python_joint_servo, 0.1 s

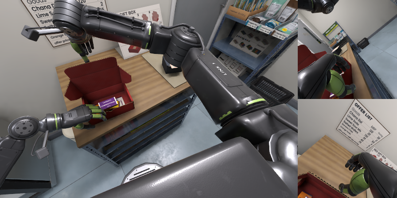R joints 91 4 -75 76 50 -83 60, 587 81 1133, 11 2 -99, 98 16 11, 48, tips 15 15 125, 21 78 125, 4 78 125, -13 79 121, -27 81 109. L joints 17 48 -26 117 93 -58 -48, 378 111 948, 9 -39 -92, -17 90 -40, 46, tips 15 -16 124, 21 -77 126, 4 -77 125, -12 -77 122, -28 -79 109. Torso joints 474. Base. Head -20 54. Camera 92 -22 1433, 55 -20 -81, -34 -94 0
right.servo_j([1.592, 0.067, -1.317, 1.331, 0.865, -1.446, 1.055])
right.gripper.move(0.048)
right.move_thumb(0.015, 0.015, 0.125)
right.move_index(0.021, 0.078, 0.125)
right.move_middle(0.004, 0.078, 0.125)
right.move_ring(-0.013, 0.079, 0.121)
right.move_little(-0.027, 0.081, 0.109)
left.servo_j([0.290, 0.837, -0.458, 2.051, 1.620, -1.013, -0.842])
left.gripper.move(0.046)
left.move_thumb(0.015, -0.016, 0.124)
left.move_index(0.021, -0.077, 0.126)
left.move_middle(0.004, -0.077, 0.125)
left.move_ring(-0.012, -0.077, 0.122)
left.move_little(-0.028, -0.079, 0.109)
torso.move(0.474)
base.move(0.000, 0.000, 0.000)
head.move(-0.343, 0.943)

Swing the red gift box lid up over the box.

right.servo_j([1.598, 0.040, -1.319, 1.311, 0.850, -1.455, 1.078])
right.move_index(0.021, 0.079, 0.125)
left.servo_j([0.359, 0.862, -0.479, 2.069, 1.508, -1.035, -0.827])
left.gripper.move(0.047)
left.move_index(0.021, -0.078, 0.126)
left.move_middle(0.004, -0.078, 0.125)
left.move_ring(-0.012, -0.079, 0.122)
left.move_little(-0.028, -0.080, 0.109)
